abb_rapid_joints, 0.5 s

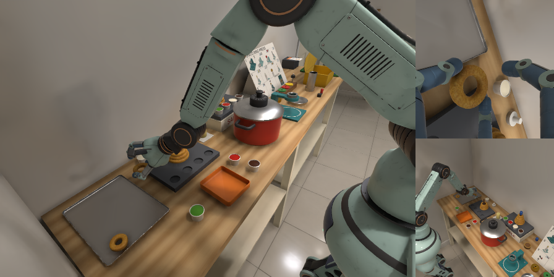R joints -20 42 106 4 -24 59, 637 230 104, 74 26 -62, 56 -75 36, 57, tips 0 -39 147, 27 16 145, -34 20 147. Torso joints 314. Base. Camera 114 501 545, 53 -64 -55, -79 -61 -5
MoveAbsJ [-19.7,42.3,106.0,3.5,-24.3,58.7], vmax, fine, tool0;
g_MoveTo 56.8;
Set_thumb [0.0,-38.5,146.6];
Set_index [27.4,15.8,145.4];
Set_middle [-33.6,19.9,146.9];
Set_torso [313.6];
Set_base [0.0,0.0,0.0];

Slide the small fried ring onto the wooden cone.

MoveAbsJ [-9.0,32.6,111.5,-7.9,-20.2,67.0], vmax, fine, tool0;
g_MoveTo 41.8;
Set_thumb [0.0,-32.6,145.5];
Set_index [27.1,15.7,145.3];
Set_middle [-28.4,12.6,145.6];
Set_base [-0.2,0.0,0.0];
